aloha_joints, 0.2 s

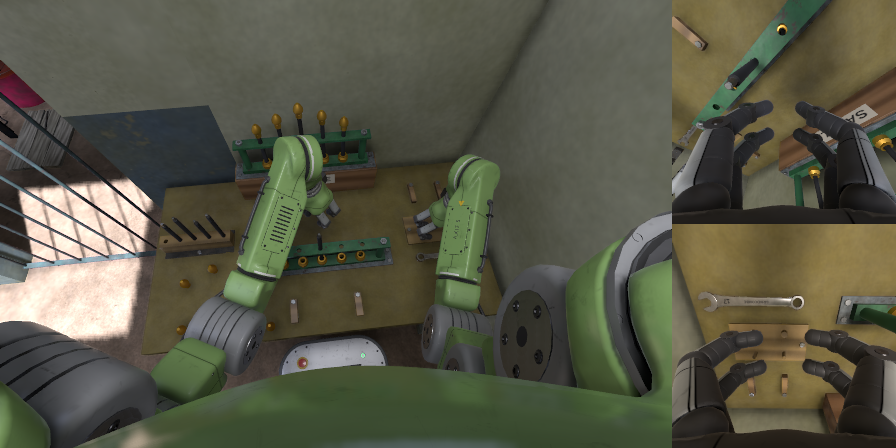R joints 20 -13 29 88 131 132 20, 407 -320 117, -1 0 -100, -3 100 0, 41, tips 19 -28 131, 18 29 131, -18 28 131, -18 -28 131. L joints -27 -14 53 71 136 129 26, 458 -6 197, 10 -10 -99, 71 71 0, 24, tips 18 20 147, 18 -20 147, -18 -20 146, -18 19 147. Torso joints 838. Base. Camera 95 -10 883, 43 -5 -90, -11 -99 0
[-0.465, -0.241, 0.926, 1.246, 2.382, 2.249, 0.454, 0.19, 0.018, 0.020, 0.147, 0.018, -0.020, 0.147, -0.018, -0.020, 0.146, -0.018, 0.019, 0.147, 0.354, -0.226, 0.507, 1.541, 2.293, 2.306, 0.342, 0.32, 0.019, -0.028, 0.131, 0.018, 0.029, 0.131, -0.018, 0.028, 0.131, -0.018, -0.028, 0.131, 0.838, 0.000, 0.000, 0.000]

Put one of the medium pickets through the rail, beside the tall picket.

[-0.335, -0.215, 0.938, 1.208, 2.393, 2.255, 0.326, 0.19, 0.018, 0.019, 0.147, 0.018, -0.020, 0.147, -0.018, -0.020, 0.146, -0.018, 0.020, 0.147, 0.354, -0.228, 0.508, 1.543, 2.293, 2.306, 0.341, 0.32, 0.019, -0.028, 0.131, 0.018, 0.029, 0.131, -0.018, 0.028, 0.131, -0.018, -0.027, 0.131, 0.838, 0.000, 0.000, 0.000]
